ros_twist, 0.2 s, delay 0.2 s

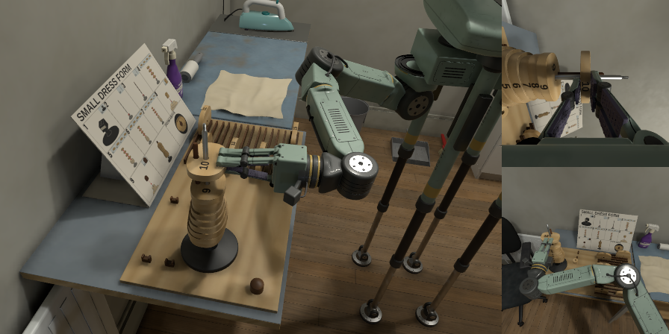R 714 506 283, 100 -1 1, -1 0 100, 14. Base. Camera 643 1059 756, 3 -76 -65, -100 -8 4

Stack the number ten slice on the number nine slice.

twist: {linear: {x: 0.000, y: 0.000, z: -0.037}, angular: {x: -0.02, y: 0.01, z: 0.00}}
gripper: {position: 0.030}
cmd_vel: {linear: {x: 0.000, y: 0.000}, angular: {z: 0.00}}
